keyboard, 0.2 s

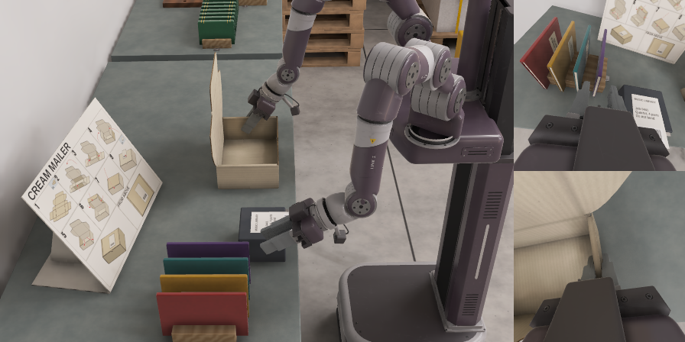R -61 1057 1699, -56 83 1, 1 0 100, 13. L -5 966 1085, -86 50 2, 2 -1 100, 35. Base. Camera 1103, -2 58 81, 100 3 0

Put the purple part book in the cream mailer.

R> x13 L> a27 f23
